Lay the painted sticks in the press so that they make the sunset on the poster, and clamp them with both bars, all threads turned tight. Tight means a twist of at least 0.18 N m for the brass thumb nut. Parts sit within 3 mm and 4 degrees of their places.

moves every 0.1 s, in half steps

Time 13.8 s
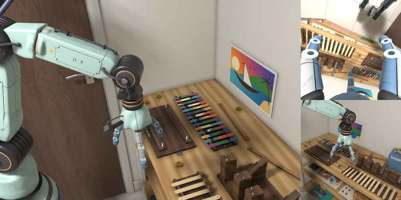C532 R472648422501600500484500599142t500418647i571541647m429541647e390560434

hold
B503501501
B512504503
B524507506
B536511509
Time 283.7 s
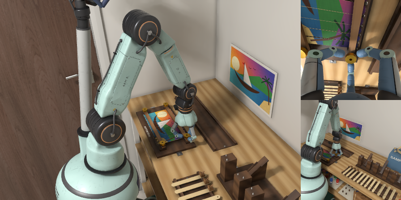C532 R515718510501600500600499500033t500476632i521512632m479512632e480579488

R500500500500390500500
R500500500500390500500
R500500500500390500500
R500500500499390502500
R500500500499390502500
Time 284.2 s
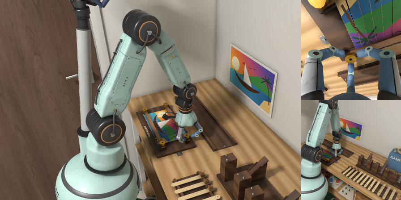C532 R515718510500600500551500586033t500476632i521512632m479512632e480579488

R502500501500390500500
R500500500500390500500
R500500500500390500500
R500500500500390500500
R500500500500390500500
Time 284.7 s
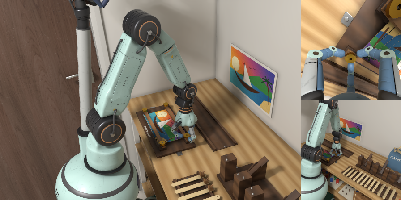C532 R515718510500600500452500587033t500476632i521512632m479512632e480579488

R500500500500390500500
R500500500500390500500
R500500500500390500500
R500500500500390500500t500505500i496498500m504498500
R500500500500390500500
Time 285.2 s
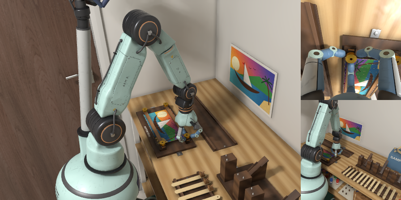C532 R515718510501600500400501502029t500478632i520511632m481511632e480579488

R500500500500396500500t500505500i496498500
R500500500500438500500t500503500i496498500m504498500
R500500500500480500500t500503500i500500501m504498500
Rt500499500i499499500m500499500
Rt500503498i494496496m505497497
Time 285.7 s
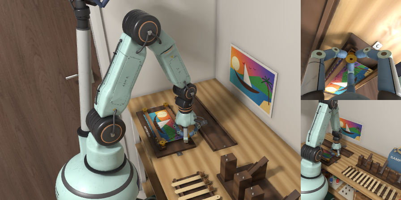C532 R515718510501600500407501464023t500481633i518511633m483510633e480579488

R500500500502508501500t500506495i490493492m509495493
R500500500500546500500i490493493
R500500500500588500500t500507496i490493494m510495494
R500498500500606500500i489494494m510494494
R501498498500608500500t500508496i488493493m510493494
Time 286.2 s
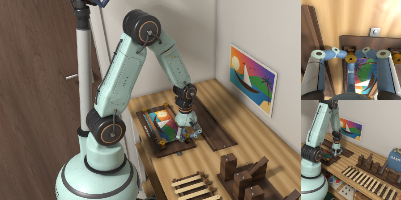C532 R515718510500600500404500528021t500482632i516509632m485509632e480579488

R500498500500610500500t500509495i487493491m512492492
R500498500500610500500t500510494i486492490m513492491
R500498500500610500500
R500498500500612500500i486492491
R500498500500612500500
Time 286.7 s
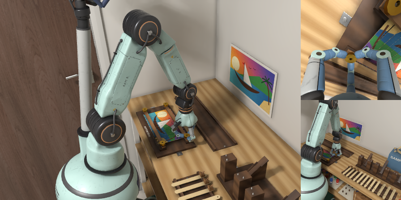C532 R515718510501600500476500597020t500482632i516509632m485509632e480579488

R500498500500612500500
R500498500500610500500
R499498502500608500500
R499498502500610500500
R499498502500610500500
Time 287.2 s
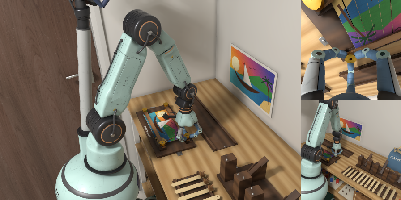C532 R515718510500600500572500570020t500482632i515509632m485509632e480580488

R499498502500610500500
R499498502500612500500
R499498502500610500500
R499498502500610500500
R499498502500612500500
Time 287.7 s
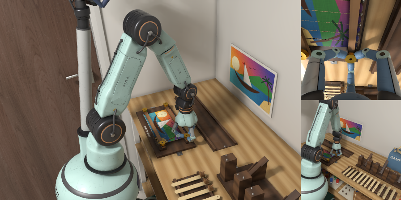C532 R515718510500600500596500473020t500482632i515510632m485509632e480580488

R499498502500610500500i488491491m512491491
R500498503500610500500
R500498503500610500500
R500498503498610499500
R500498503498608499500
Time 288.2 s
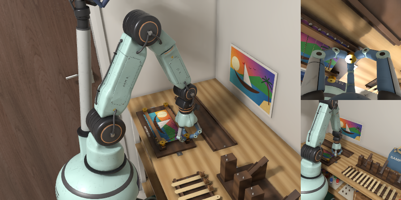C532 R515718510500600500525500403020t500482632i515509632m484509632e480580488

R500498503500610500500
R500498503500610500500t500507495i491493493m510494493
R502498501500610500500t500503499i496497498m504498498
R502498501500604500500t500499500i500501500m499500500
R502498501500564500500t500497500i502502500m497501500
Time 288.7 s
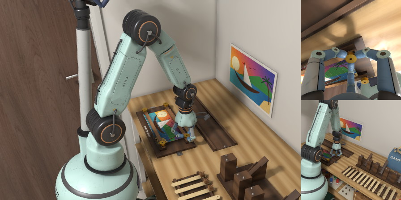C532 R515718510500600501434501425023t500481633i517510633m483510633e480579488

Rt500495500i504502500m496502500
R502500501498504499500t500494500i505502500m495502500
Rt500496500i504502500
Ri502501500m498501500
R498500499500490500500
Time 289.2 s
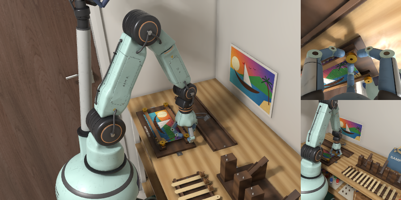C532 R515718510501600500432501427034t500475632i521513633m478512633e480579488

R498500499500452500500
R500500500500412500500
R500500500500394500500
R500500500500392500500
R500500500500390500500
